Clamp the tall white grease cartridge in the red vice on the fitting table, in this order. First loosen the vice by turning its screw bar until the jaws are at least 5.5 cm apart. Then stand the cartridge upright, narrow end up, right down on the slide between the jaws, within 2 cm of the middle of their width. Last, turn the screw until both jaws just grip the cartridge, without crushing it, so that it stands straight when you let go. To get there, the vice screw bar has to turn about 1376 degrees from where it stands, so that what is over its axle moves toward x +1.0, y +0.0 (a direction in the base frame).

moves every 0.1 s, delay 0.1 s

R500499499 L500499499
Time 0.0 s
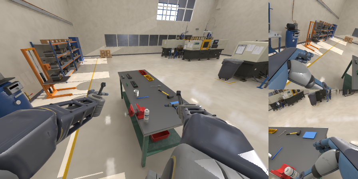C529 R559590359459550576591526532081t513490603i518589604m503590605r489590602e515530250 L445574372524543587595506471081t513510603i518411604m503411605r489410602e459528248

Lt506497501i500497499m500499500
Lt531478501i501492497m500492499r500497499
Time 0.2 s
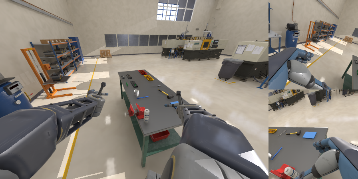C529 R559590359459550576591526532081t513490603i518589604m503590605r489590602e515530250 L445574372524543587595506471081t513510603i518411604m503411605r489410602e459528248

Lt549452489i503479488m500481496r499489496
Lt544430472i504473481m500470487r497477487
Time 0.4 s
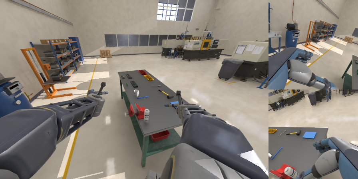C529 R559590359459550576591526532081t513490603i518589604m503590605r489590602e515530250 L445574372524543587595506471081t530501605i518407603m503406605r489409602e459528248

Lt512423460i504476481m500470483r496474483
Lt491443467i502485486m500483489
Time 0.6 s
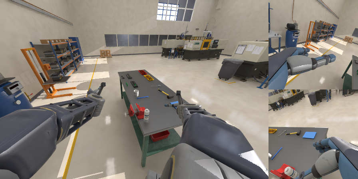C529 R559590359459550576591526532081t513490603i518589604m503590605r489590602e515530250 L445574372524543587595506470059t565459590i521389591m503387599r488394595e459528248

Lt483468480i501497497m500492493r498492493
Lt489489494i499503503r499497497
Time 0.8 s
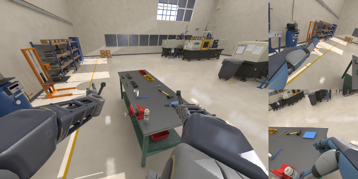C529 R559590359459550576591526532081t513490603i518589604m503590605r489590602e515530250 L445574372524543587595506470030t558421566i522380583m503375590r486382586e459528248

Lt494504505i494523518m500520512r500508507
Lt493518510i492550524m500560513r502543517
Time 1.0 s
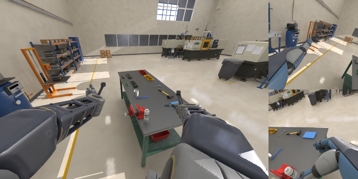C529 R559590359459550576591526532081t513490603i518589604m503590605r489590602e515530250 L445574372524543587595506470024t551415564i522383586m503375589r485381585e459528248

Lt484530510i493568518m501584486r505577499
Lt475538501i497555507m502568462r506575467
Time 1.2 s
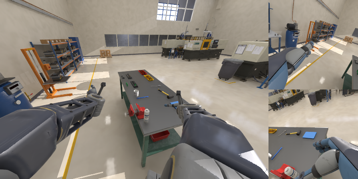C529 R559590359459550576591526532081t513490603i518589604m503590605r489590602e515530250 L445574372524543587595506470000t546424572i515411604m503412605r486404599e459528248

Lt476532495m502534460r505545458
Lm501508479r502513470
